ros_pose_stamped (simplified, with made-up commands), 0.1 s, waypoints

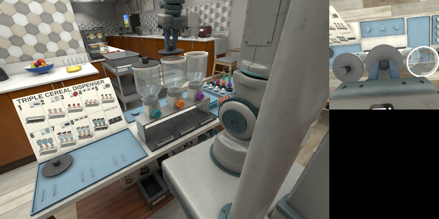R 462 -4 412, 20 2 -98, 8 -100 0, 26. Base. Camera -144 337 502, 78 -37 -50, -46 -88 -7
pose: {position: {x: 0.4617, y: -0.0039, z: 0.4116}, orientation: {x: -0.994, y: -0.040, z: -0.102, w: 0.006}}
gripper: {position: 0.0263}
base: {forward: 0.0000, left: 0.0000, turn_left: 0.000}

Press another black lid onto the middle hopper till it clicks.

pose: {position: {x: 0.4621, y: -0.0040, z: 0.4130}, orientation: {x: -0.994, y: -0.041, z: -0.103, w: 0.008}}
gripper: {position: 0.0182}
base: {forward: 0.0003, left: 0.0000, turn_left: -0.001}
